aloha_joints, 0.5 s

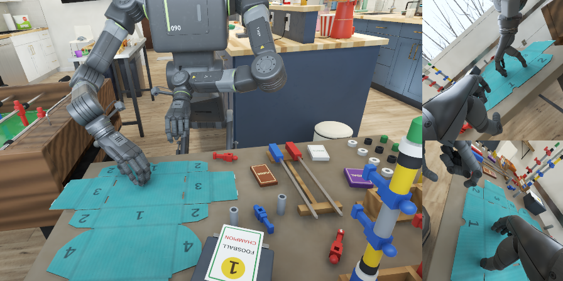R joints 37 28 -44 80 67 -64 -44, 485 -115 18, 0 -1 -100, 33 94 -1, 73, tips 15 5 125, 21 91 125, 3 94 125, -12 95 122, -27 93 108. L joints 53 14 -108 113 -10 -102 106, 354 -22 53, 36 0 -93, -93 -1 -36, 32, tips 15 -14 110, 15 -80 111, 6 -43 74, -10 -40 66, -21 -39 60. Torso joints 330. Base. Camera 1056 201 450, -87 -12 -48, -11 99 -5
[0.925, 0.237, -1.883, 1.968, -0.174, -1.777, 1.848, 0.34, 0.015, -0.014, 0.110, 0.015, -0.080, 0.111, 0.006, -0.043, 0.074, -0.010, -0.040, 0.066, -0.021, -0.039, 0.060, 0.642, 0.484, -0.767, 1.397, 1.170, -1.119, -0.775, 0.76, 0.015, 0.005, 0.125, 0.021, 0.091, 0.125, 0.003, 0.094, 0.125, -0.012, 0.095, 0.122, -0.027, 0.093, 0.108, 0.330, 0.000, 0.000, 0.000]

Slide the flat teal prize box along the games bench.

[1.065, 0.398, -1.658, 1.849, 0.222, -1.510, 1.696, 0.48, 0.016, -0.005, 0.123, 0.015, -0.089, 0.124, 0.006, -0.044, 0.074, -0.010, -0.040, 0.066, -0.021, -0.039, 0.060, 0.703, 0.456, -0.752, 1.351, 0.987, -1.111, -0.463, 0.72, 0.015, 0.004, 0.124, 0.021, 0.089, 0.125, 0.004, 0.090, 0.125, -0.012, 0.090, 0.122, -0.028, 0.091, 0.109, 0.330, 0.000, 0.000, 0.000]
